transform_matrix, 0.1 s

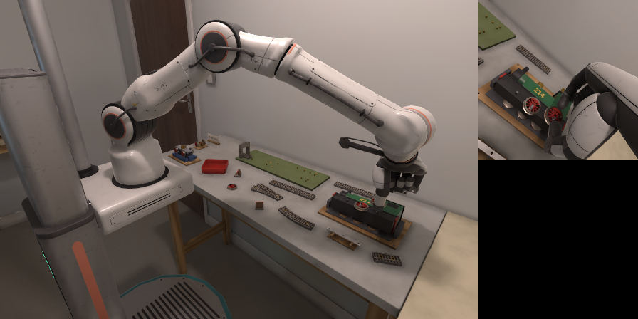R 473 -593 959, 2 -1 -100, 99 10 2, 16, tips 24 40 155, 25 90 157, 9 64 89, -14 61 80, -31 59 73. Camera -232 -722 1376, 65 63 -42, 69 -72 -2
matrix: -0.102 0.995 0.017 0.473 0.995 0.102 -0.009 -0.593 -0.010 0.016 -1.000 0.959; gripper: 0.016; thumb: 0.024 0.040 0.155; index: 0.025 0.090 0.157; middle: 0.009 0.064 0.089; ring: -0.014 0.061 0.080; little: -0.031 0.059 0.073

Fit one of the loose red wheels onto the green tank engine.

matrix: -0.111 0.994 0.016 0.475 0.994 0.111 -0.007 -0.593 -0.009 0.016 -1.000 0.954; gripper: 0.001; thumb: 0.025 0.052 0.151; index: 0.027 0.078 0.152; ring: -0.015 0.060 0.081
